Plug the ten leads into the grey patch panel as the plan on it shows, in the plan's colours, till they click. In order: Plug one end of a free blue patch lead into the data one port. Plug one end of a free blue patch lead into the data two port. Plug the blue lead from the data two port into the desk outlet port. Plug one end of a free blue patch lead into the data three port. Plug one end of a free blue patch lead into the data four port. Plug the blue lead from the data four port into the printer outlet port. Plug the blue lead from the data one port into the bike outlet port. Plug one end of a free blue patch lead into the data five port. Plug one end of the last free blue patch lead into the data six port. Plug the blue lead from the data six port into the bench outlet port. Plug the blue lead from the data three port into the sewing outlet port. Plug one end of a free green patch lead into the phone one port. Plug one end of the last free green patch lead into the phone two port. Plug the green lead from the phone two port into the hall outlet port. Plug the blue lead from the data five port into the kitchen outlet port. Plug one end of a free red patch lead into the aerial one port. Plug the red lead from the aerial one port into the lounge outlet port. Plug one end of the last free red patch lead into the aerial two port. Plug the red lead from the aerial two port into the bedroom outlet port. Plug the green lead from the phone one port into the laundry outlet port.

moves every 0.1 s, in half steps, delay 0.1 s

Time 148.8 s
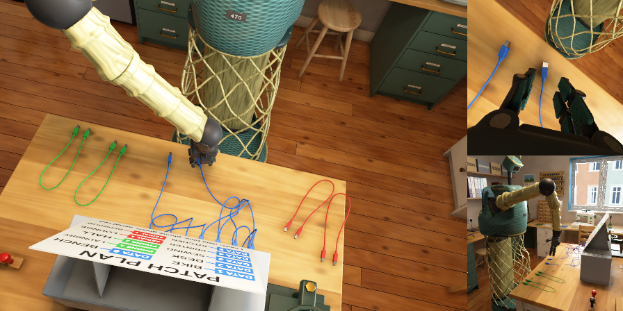C559 R507768400497598520599500517044e435617397

R501510496493492499480
R503522494489482497500
R503528494489478497500
R500528497490480499500
R500534497493488499500
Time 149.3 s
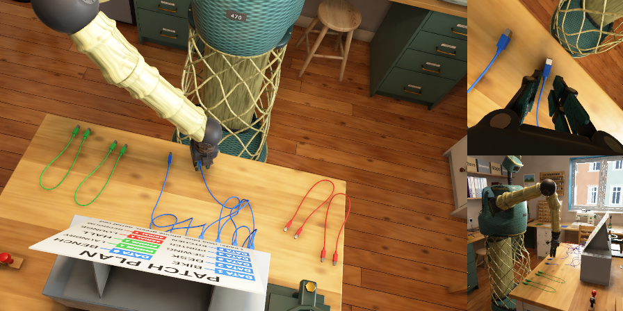C559 R507773399496599512596500529024e438618395

R500536500
R500530500
R500522500
hold
hold
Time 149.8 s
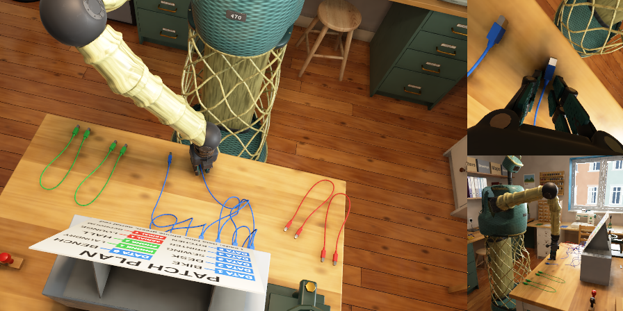C559 R507780399497599510595500532024e441623393

R500506500500500500490
R500504500500500500490
R500506500503500500490
R501504501503500500486
hold
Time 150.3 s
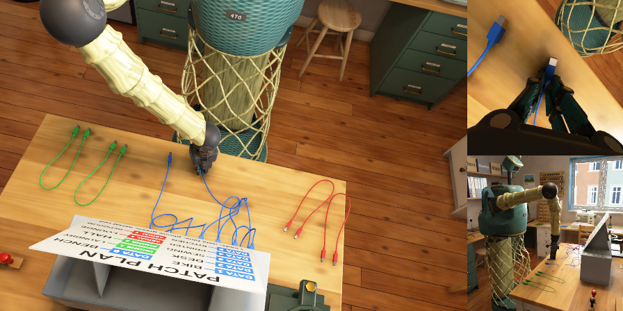C559 R507780399497599510595500532014e441623393

hold
R500496500
R500484500
R500464494500492500500
R499446484500478500500
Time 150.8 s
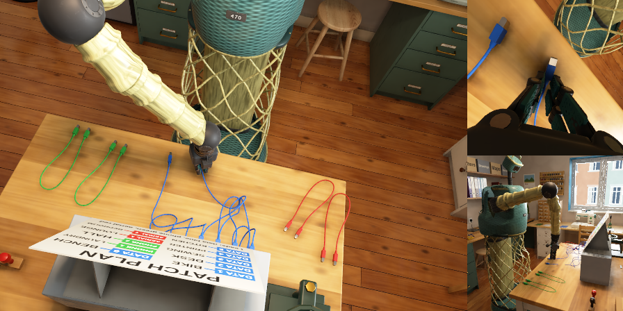C559 R507778399497599510594500533013e441622393

R497440475500462500500
R496440465500448500500
R495448460500440500500
R493452459501436501500
R496456459500436500500
